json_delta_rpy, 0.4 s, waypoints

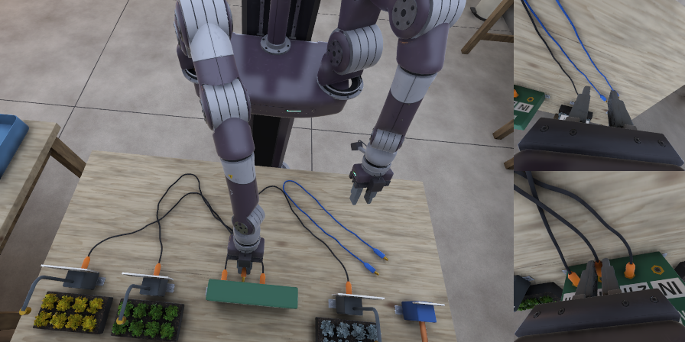R 543 -17 59, 40 1 -92, -2 100 0, 14. L 324 303 157, 33 6 -94, -20 98 -1, 34. Base. Camera 646 -4 891, -45 -1 -89, -10 99 4

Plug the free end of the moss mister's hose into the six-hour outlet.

{"right": {"position": {"x": 11.6, "y": 0.6, "z": -1.1}, "rotation": {"roll": 0.0, "pitch": -0.1, "yaw": 0.0}, "grip": 0.00}, "left": {"position": {"x": -0.1, "y": 0.0, "z": 0.0}}}
